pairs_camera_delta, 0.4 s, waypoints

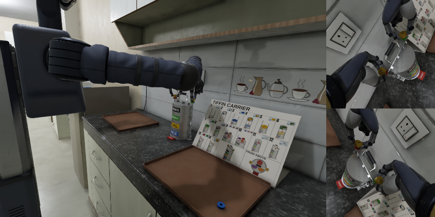R 172 -58 961, -4 97 23, 37 -20 91, 20, tips 14 29 124, 23 64 125, 7 64 125, -10 40 60, -21 40 54. L 78 -91 1083, -4 97 24, -99 -2 -10, 19, tips 16 -31 124, 24 -65 125, 6 -64 124, -10 -40 59, -21 -40 54. Base. Camera 426, 4 -97 -23

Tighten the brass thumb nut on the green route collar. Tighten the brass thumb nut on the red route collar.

R: position x=-1 y=+0 z=+1 rotation rx=-2.0 ry=+44.8 rz=+10.7 grip=-16 thumb thumb_x=+3 thumb_y=+19 thumb_z=-5 index index_x=-1 index_y=-9 index_z=-2 middle middle_x=-1 middle_y=-10 middle_z=-4 ring ring_x=+0 ring_y=+1 ring_z=-3 little little_x=+0 little_y=+1 little_z=-2 | L: position x=+1 y=-1 z=+1 rotation rx=-1.2 ry=+18.7 rz=+4.3 grip=-15 thumb thumb_x=+0 thumb_y=-18 thumb_z=-6 index index_x=-2 index_y=+9 index_z=-3 middle middle_x=+0 middle_y=+7 middle_z=-3 ring ring_x=+0 ring_y=-1 ring_z=-2 little little_x=+0 little_y=-1 little_z=-2 | base forward=+0 left=+0 turn_left=+0.0
